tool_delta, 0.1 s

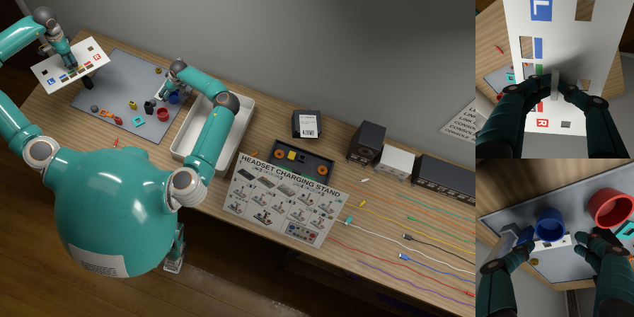R -225 1408 967, -25 95 20, -63 0 -78, 62, tips 0 -40 145, 12 39 147, -12 39 146. L -595 1208 950, 0 100 0, -62 0 78, 6, tips 0 12 145, 12 -11 147, -12 -11 146. Base. Camera 1492, 5 91 42, 100 -6 0

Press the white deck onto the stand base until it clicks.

R507495507500499500501t500500500i500501500m500500501 L500500499500500500494t500474484i500523489m500522489 B500500500
